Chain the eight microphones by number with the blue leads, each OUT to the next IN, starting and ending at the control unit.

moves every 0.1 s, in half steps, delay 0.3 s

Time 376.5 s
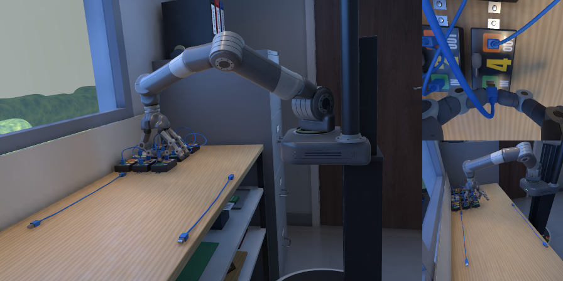C511 R443574594504600499595495470009t500482657i530605671m500514659r470605671e516483535

R528486598
R532496604
R531500606
R531500606
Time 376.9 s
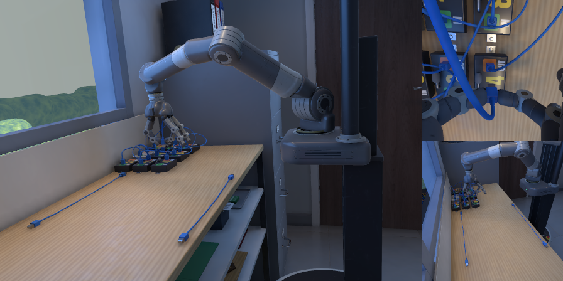C511 R447566609505600498595494470009t500482657i530599675m500514659r470600675e514481545

R531502606498500500500
R531502606
R533500606
R532498604e488520571
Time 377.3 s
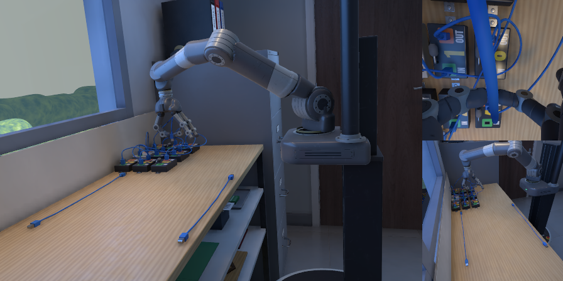C511 R455566632506600497595494470009t500482657i530599675m500514659r470599675e511482560

R531500606
R530506604500500498500
R528512596
R525524580
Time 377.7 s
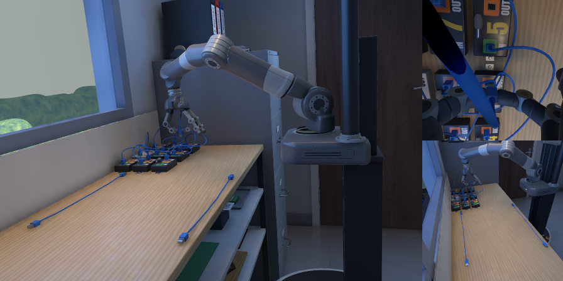C511 R463566659506600496595493470009t500482657i530599675m500514659r470599675e508486577

R518534557
R510534537
R503526518
R502516504t500524484m500464472
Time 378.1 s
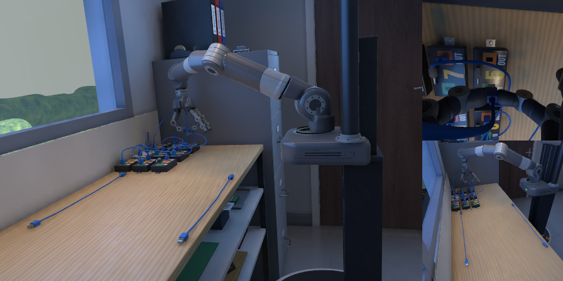C511 R468570676507600496595492470009t500482657i530599675m500514659r470599675e508492592

hold
hold
hold
hold
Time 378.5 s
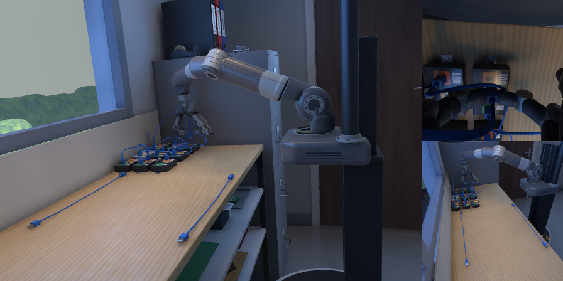C511 R469575679507600496595493470009t500482657i530599675m500514659r470599675e508494594

hold
R500508502
R500518502498502500500
R500526502
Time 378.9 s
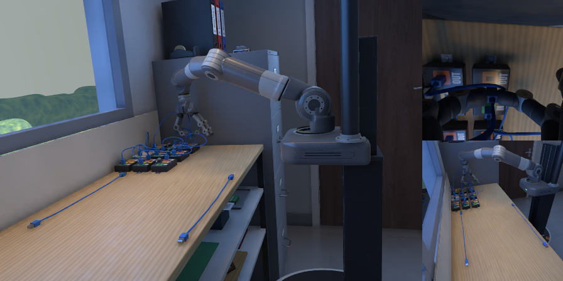C511 R469575679506600496595493470009t500482657i530599675m500514659r470599675e507494593

R500530502
R500528500
R500522500
R500514500
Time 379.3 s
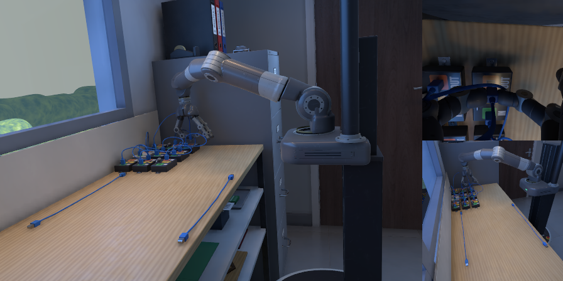C511 R469581679507600495595492469009t500482657i530599675m500514659r470599675e507496595

R500510500
hold
R500504500
hold
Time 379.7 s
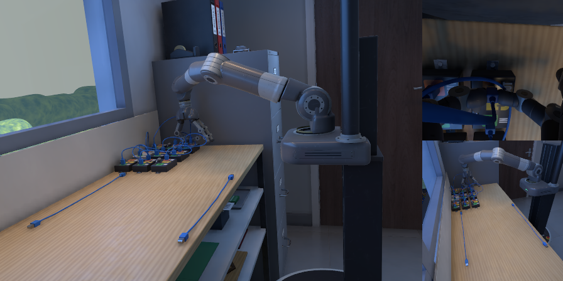C511 R469584679506600496595493470009t500482657i530599675m500514660r470599675e506498594

hold
R500506500
R500510500
R500516500
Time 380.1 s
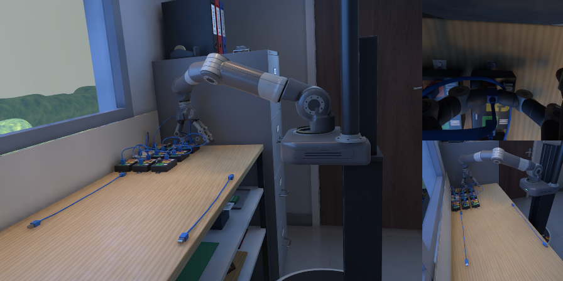C511 R469584679506600496595493470009t500482657i530599675m500514660r470599675e506498594

R500522500
R500526500
R498524500
R500522500
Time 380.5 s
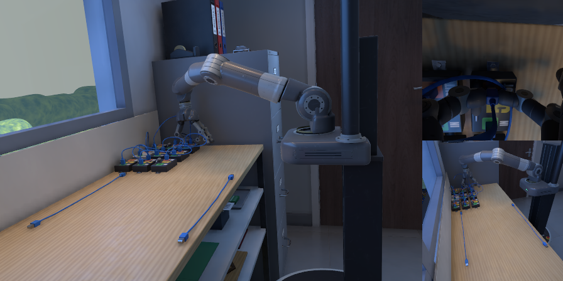C511 R469586679506600496595493470008t500483656i530599675m500515659r470599675e505499594

R498522500
R498522500
hold
hold
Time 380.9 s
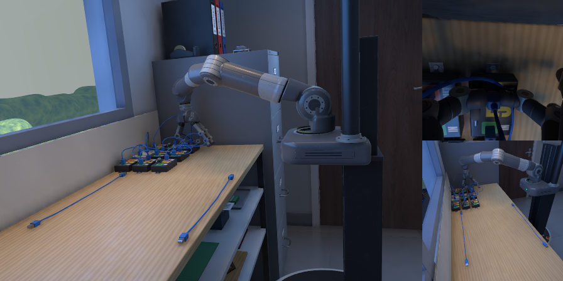C511 R469587679506600496595493469008t500484655i530599675m500515658r470599675e505499594

hold
Rt500522488m500463475
R498522500498500500500
R498516500t500518491i500504498m500468480r500504498
R500512500t500507497i500513492m500484492r500513492
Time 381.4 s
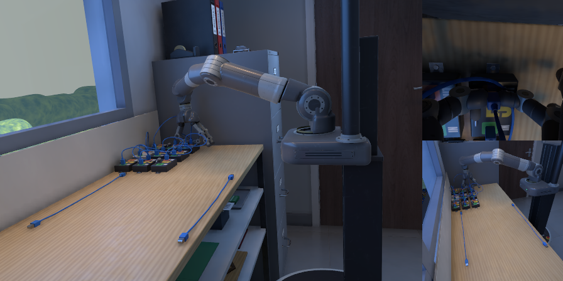C511 R469587679507600496595493469008t500484655i530599675m500515658r470599675e505500594

R500508500t500496502i500518488m500502501r500518488
R500506500t500494502i500515490m500506502r500515490
R500500500t500494503i500513490m500507503r500513490
R500490498502500502500t500494503i500509492m500507502r500509492
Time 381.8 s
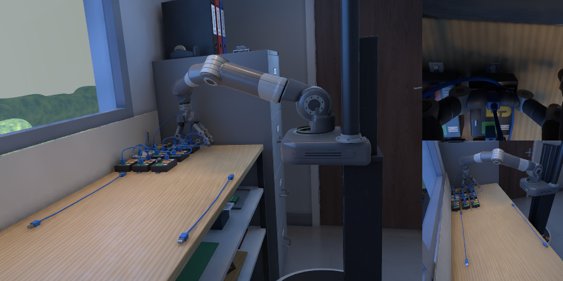C511 R469587679507600496595492470010t500482656i530610668m500515658r470610668e505499595

R500480498t500494503m500506502
R502472498504500502500t500495502
R502474500504500502500
R502482500502500502500t500499500m500499500
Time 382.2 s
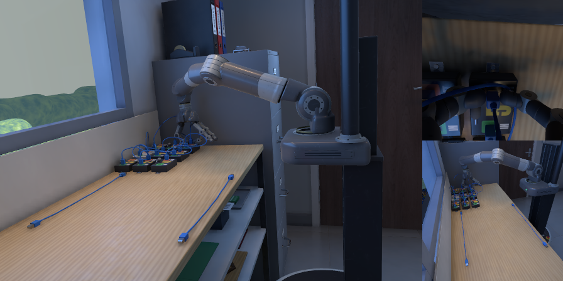C511 R469585679506600496595493470021t500478658i530622659m500521660r470622659e506498593

Rt500502499m500498499
R500498500m500497499
hold
Rm500499500
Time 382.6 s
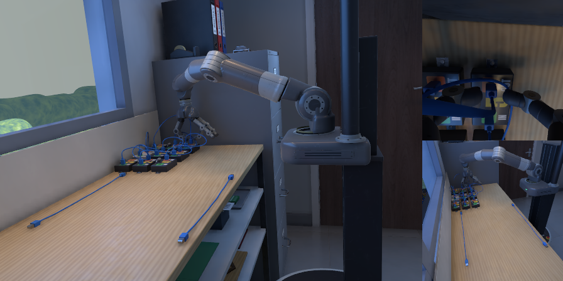C511 R469581679505600498595495470026t500474659i530624657m500523661r470624657e506495592

Rm500499500
R502500502t500504500m500495500
R502498502
R502498502t500505500m500495500
Rt500504500m500495500
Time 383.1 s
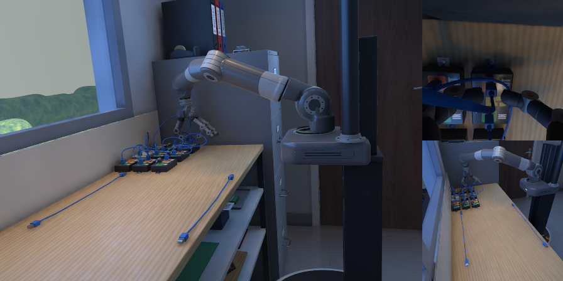C511 R469581679505600498595495470021t500476658i530624657m500521660r470624657e506495592

Rt500504500m500495500
Rt500504500m500495500
Rt500500499m500499499
Rt500509494i500497503m500483490r500496503
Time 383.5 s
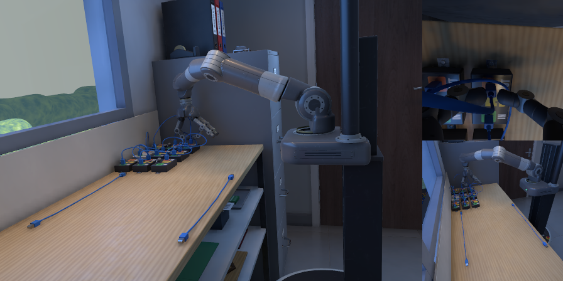C511 R470580680505600498595495470010t500481658i530624657m500514660r470624657e506495592

Rt500518487i500494505m500471478r500494505
Rt500523483i500493506m500464470r500492506
Ri500492506r500492506
Rt500525483i500492506m500463470r500492506
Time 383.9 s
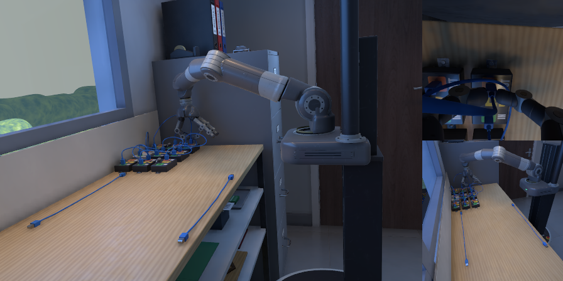C511 R470580680505600498595495470008t500482658i530623658m500514660r470622658e506495592

Ri500492506r500492505
Ri500492505r500492505
R500504500i500492505m500463469r500492505
R502508500i500492505r500494504
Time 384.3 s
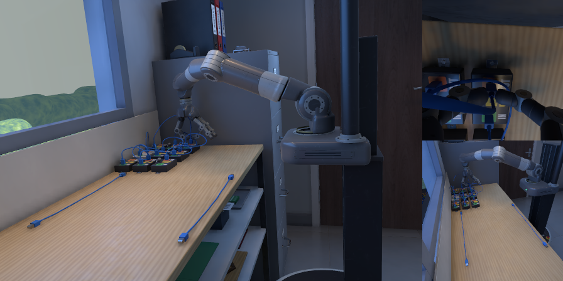C511 R470580680505600498595495470008t500482659i530614666m500513661r470613666e506495592

R502516500i500492505r500494504
R500524500i500492504r500493504
R500532500i500494503r500493504
R500538500i500495502r500493503
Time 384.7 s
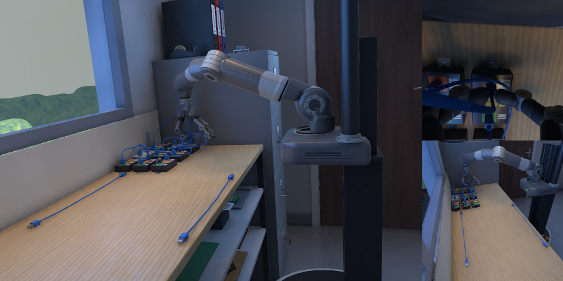C511 R470580680504600498595495470008t500482658i530604672m500514661r470604671e506495592

R500538500
R502542500
R502546500
R502546500
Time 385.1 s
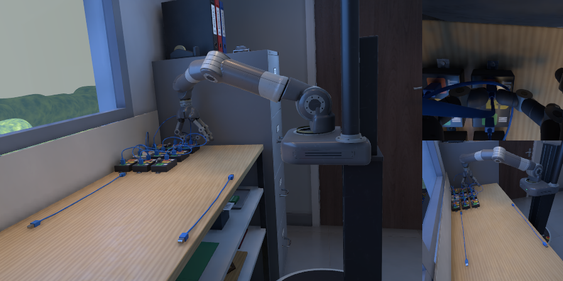C511 R469582680504600499595496470009t500482658i530596676m500514660r470596675e506496592

R502546500t500524485i500499500m500462473
hold
hold
R504528500t500522486i500502500m500464475r500502500
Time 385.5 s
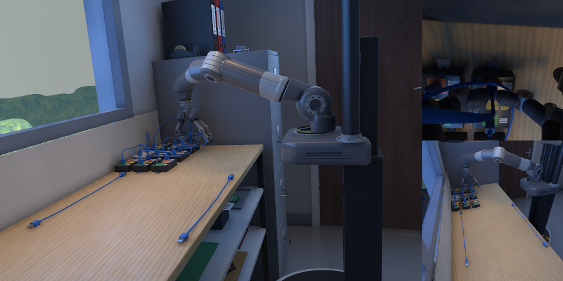C511 R469582680504600499595496470010t500482656i530594676m500515658r470594676e506496592

R504514500t500511493i500511495m500478487r500511495
R502512500t500495501i500518490m500502498r500518490
R502510500t500487501i500524484m500515501r500524484
R502502500t500485502m500518502r500519487
R500486500t500486502i500512491r500512491e498500496
R500466498t500494501i500506495m500505501r500506495e502490496
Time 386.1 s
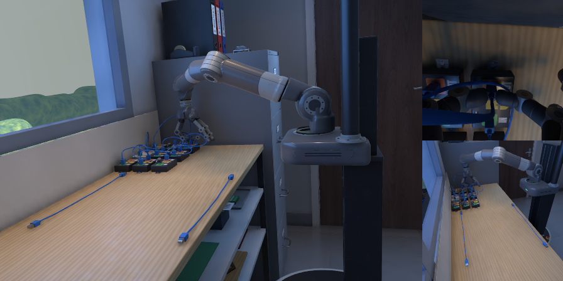C511 R470583679505600498595495470010t500480656i530608669m500514657r470608669e506496592

R498456494t500499500
R501446484
R502442472
R501450452498500500500t500501500
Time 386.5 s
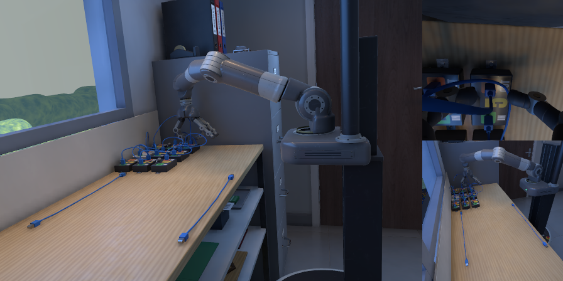C511 R470578679505600498595495470040t500467658i530624658m500530660r470623659e507494591

R502464436496500500500
R503480422496498500500
R503492414496498500500
R504498410496500500500
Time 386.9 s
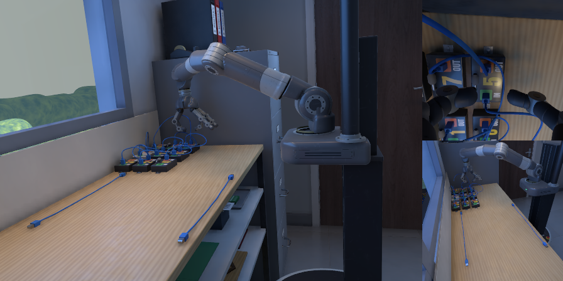C511 R470567671504600498595495470039t500468658i530624657m500530660r470623659e509485582

R504500408496500500500
R504500408496500500500
R504500410494500500500e520480435
R506502410494500500500
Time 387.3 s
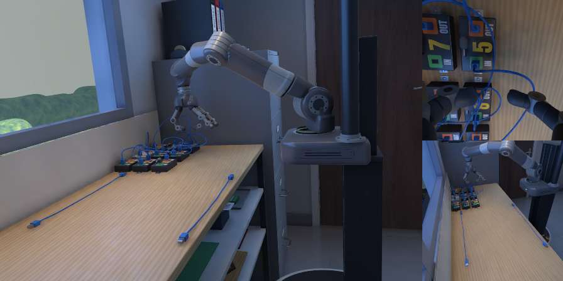C511 R470565649503600495595495470038t500468658i530624657m500530660r470623659e513478566

R504500410496500500500
R504500410496500500500
R504500410494500500500
R504500408
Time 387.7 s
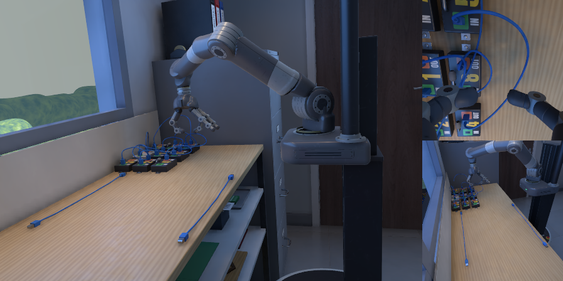C511 R471565631503600492595495470038t500468658i530624657m500530660r470623659e518473551

R504500404496500502500
R504500398494498502500e542484444
R505500394494498500500
R505500388494500500500
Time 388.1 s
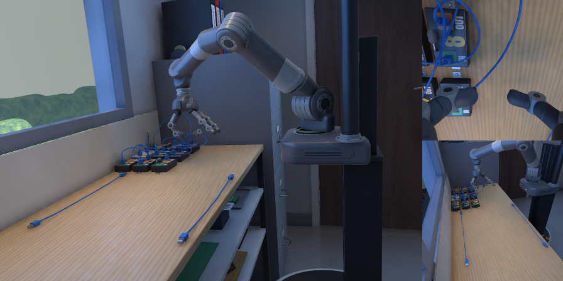C511 R472565608502599489595495470038t500468658i530624657m500530660r470623659e527468539

R505500382494500500500
R505500382494500502500
R503500382494500502500e555490457
R505500382494500500500e553494459
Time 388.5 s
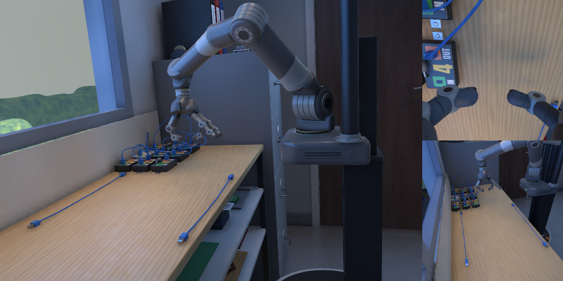C511 R472565586501599486595495471038t500468658i530624657m500530660r470623659e538465527

R506500380494498500500e550494465
R504500380494498502500
R506500380494500502500
R506500380494500500500
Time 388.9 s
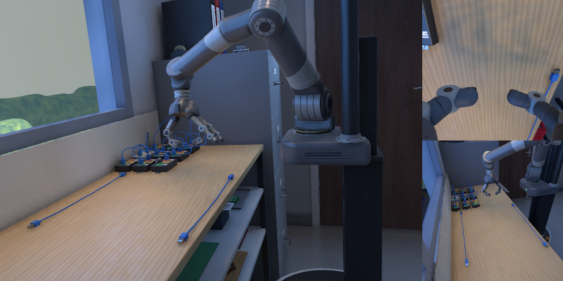C511 R473565556500598482596495471038t500468658i530624657m500530660r470623659e550463517

R505500382494498500500
R503500382494498502500e536504476
R505500382494500502500e534506474
R505500382494500502500e529508478
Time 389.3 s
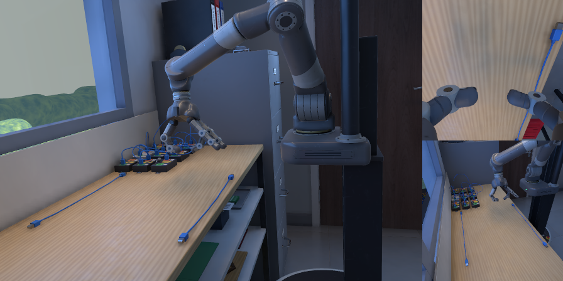C511 R474565533500598479596494471038t500468658i530624657m500530660r470623659e560462511

R503498382494500502500e525508480
R506500380492500501500e521512479
R506500380e517514477
R505500382494498502500e515516477
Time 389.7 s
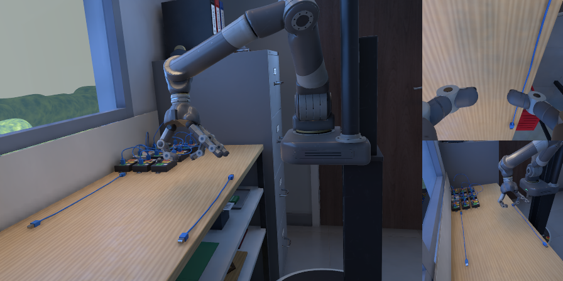C511 R474565503498597475596494472038t500468658i530624657m500530660r470623659e567464506

R503498382494498502500e511518477
R505500382494500502500e507522476
R505502382492500501500e505524476
R505510388
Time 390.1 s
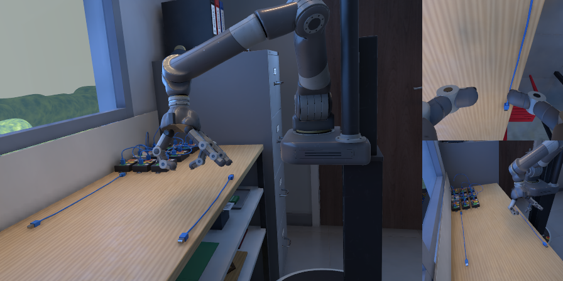C511 R475565479498596472596494472038t500468658i530624657m500530660r470623659e571468500

R503522396494500502500
R502546408494500502500
R503566424
R501572446496500502500
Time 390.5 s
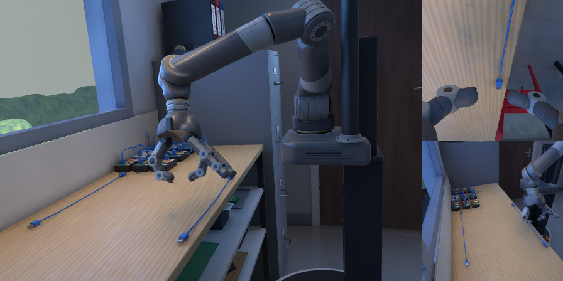C511 R476566453497595469596494472038t500468658i530624657m500530660r470623659e571475494

R500568464
R499548484
R498528494498500502500e501518488
hold
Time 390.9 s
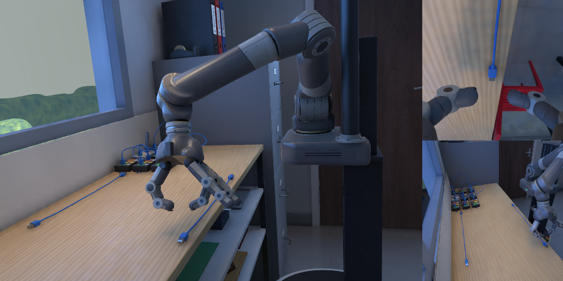C511 R476580437497594467596493473038t500468658i530624657m500530660r470623659e568484488

R500502502
hold
hold
R502510502500502500500t500504500m500496500r500502498
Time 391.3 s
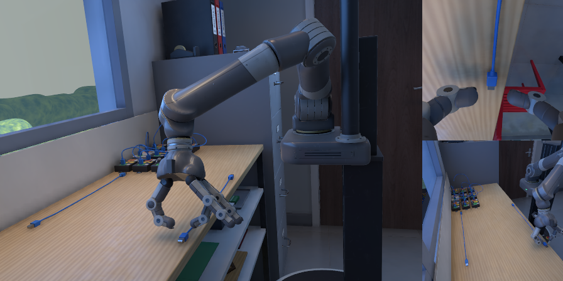C511 R476586436496594466596494473038t500468658i530624657m500530660r470623659e568487486

R504520504500504500500t500505500m500495500
R504528504500504500500m500495500
R504530504t500503500m500495500
R502524502500502500500t500503500m500495500
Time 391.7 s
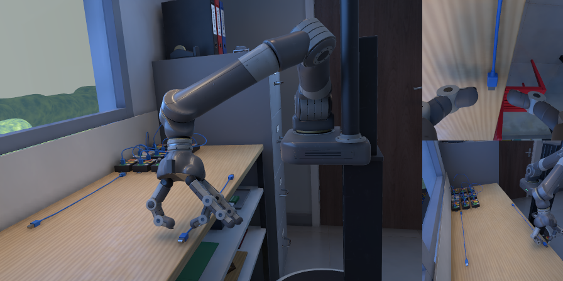C511 R476587436496594466596494472035t500470658i530624657m500528660r470623659e568487486

R502514500m500495500
R502506500t500503500m500495500
Rt500503500m500495500
Rt500503501m500495500
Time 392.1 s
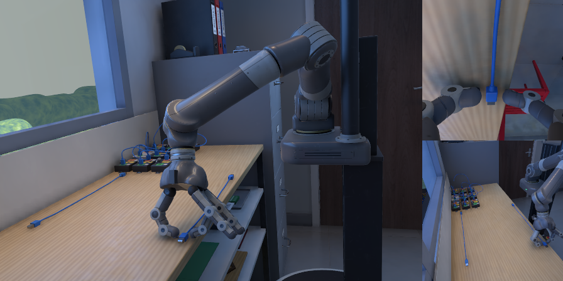C511 R477593437495594466595494470024t500474657i530624657m500521660r470622659e568489484

Rt500504501m500495500
Rm500495500
Rt500504500m500495500
Rt500503498i500499501m500494496r500502498
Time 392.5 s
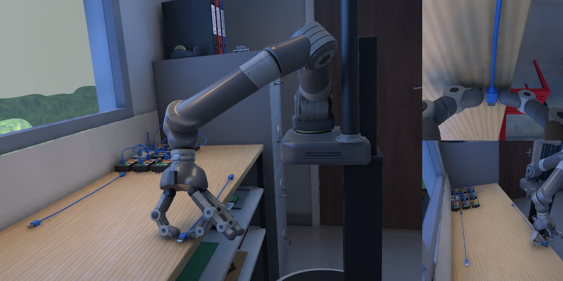C511 R477593437495594466595494470016t500476657i530624657m500516660r470622659e568489484

Rt500511493i500494505m500481487r500499501
R502504500t500519489i500493506m500471478r500495504
R502496500t500520488i500492506m500469476r500492506
R502484502t500521488i500492506m500468476r500491507
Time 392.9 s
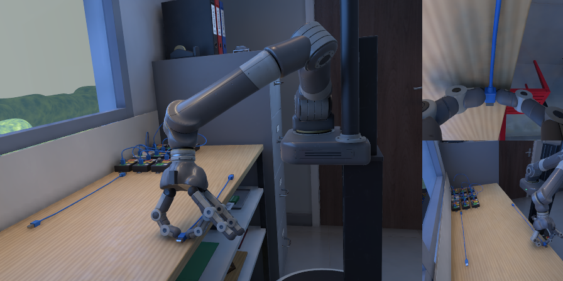C511 R477593437495594466595494470011t500479657i530624657m500513660r470622660e568489484

R497462510502500500500t500518490i500492506m500471480r500492506
R495444522504500498500t500515493i500492505m500475485r500492505
R489438541512500497500t500511494i500492505m500480488r500492505
R484442563518498495500t500510496i500492505m500482490r500493504e491480515
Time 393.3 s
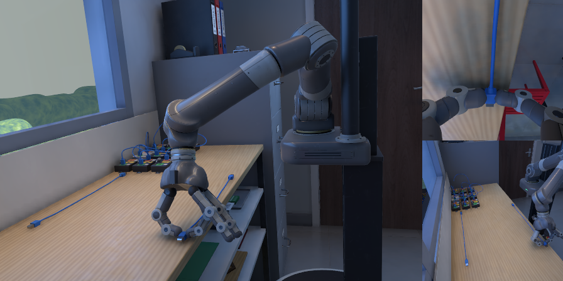C511 R477589437495594466595494470009t500480656i530613666m500513659r470612667e569487485

R479458585525498492500t500512494i500492505m500478487r500493504e479492511
R474474603531498490500t500515492i500492504m500475484
R469488614533498490500t500517490i500493504m500472481
R469496618535498490500t500519489i500494503m500470478
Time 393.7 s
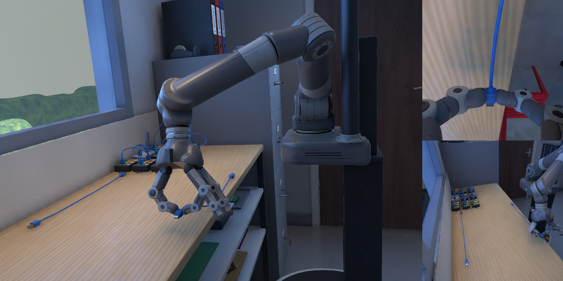C511 R475578448498597476595495470010t500480657i530605671m500513660r470604672e567483489

R470498620537498490500t500521487m500467475r500499500
R470500620535498490500
R470500620535498490500r500499500
R470500620537498490500r500497501
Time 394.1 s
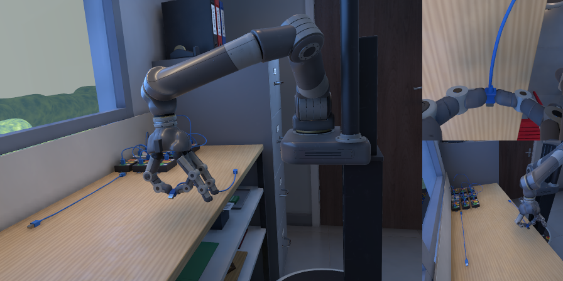C511 R469576474506600500595495470009t500480657i530596676m500513659r470600675e559485491

R471500618537498490500e456542497
R469498618535498490500r500497501e456546497
R469498618535500490500e456546501
R471500618535500492500e456546503
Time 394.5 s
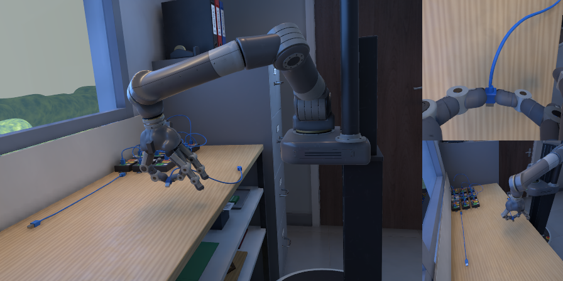C511 R463575501513596526595495470009t500480657i530595676m500513660r470597675e549491491

R471500618537498492500
R471498618537498490500
R471500616535498490500
R471500618535498492500
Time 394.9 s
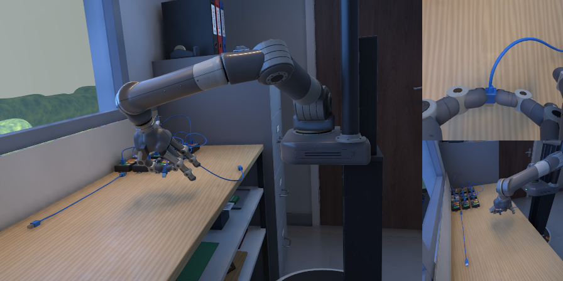C511 R456575528520585549595496469009t500480657i530595676m500513660r470595676e539501492

R471500618535498492500
R473500619535498490500
R471500618535498492500
R471500614535496492500
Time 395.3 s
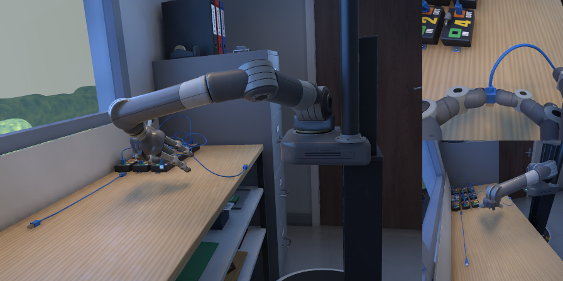C511 R450574555525567570595496469009t500480657i530595676m500513660r470595676e528514496

R474502603531496492500
R479506583524498496500t500522487m500466474
R487506555518498497500
R492506530510498499500
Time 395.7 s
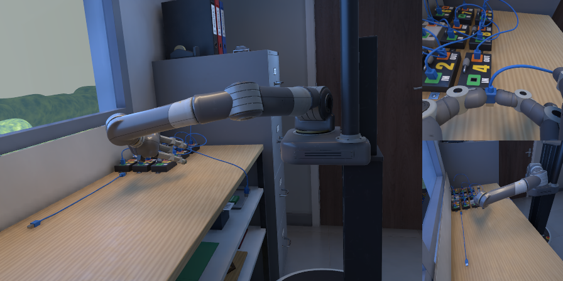C511 R444573581529545584595496469009t500480657i530595676m500513660r470595676e519528502

R497504510504498500500t500521488i500499500m500467476r500499500
Rt500518490i500496501m500471480r500496502
R500500500t500515493i500494502m500475485r500492503
Rt500511495i500494502m500480489r500494503
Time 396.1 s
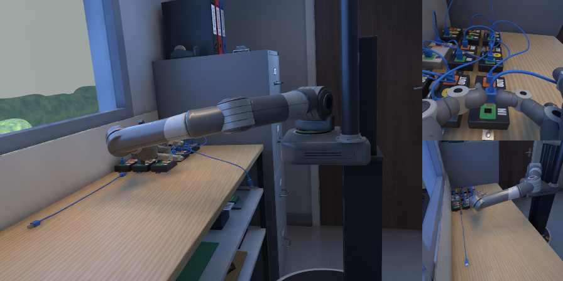C511 R442574591530535589595497469009t500481657i530595676m500513660r470595676e516534505

Ri500499501m500481490r500499500
Ri500502499r500503499
Ri500504499m500481489r500505498
hold
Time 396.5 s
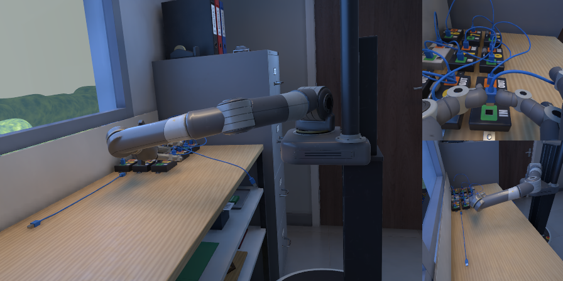C511 R442574592529535589595498470009t500480658i530589678m500513660r470588679e516534505

hold
R500510500i500501499r500502499
R500520500
R500528500500502500500
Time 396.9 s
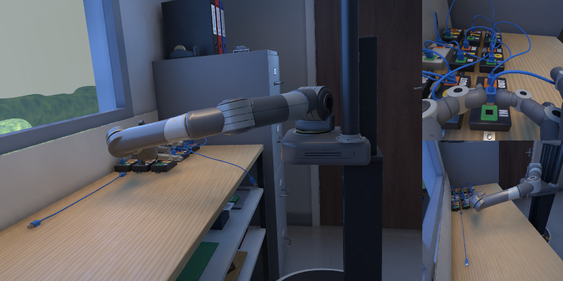C511 R442574592529535589595498470009t500480658i530593677m500513661r470593677e516534505

R500532500
R500528500
R500522500
R500516500t500512494i500501500m500479488
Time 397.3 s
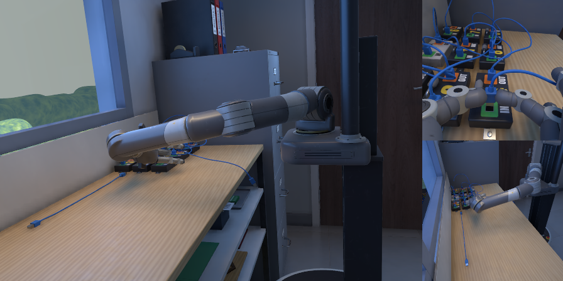C511 R442579591530535589595498469009t500480658i530593677m500513661r470594676e515537506

R500516502t500514493m500476485
Rt500517491m500473482
Rt500519489m500470479
Rt500520488m500467476
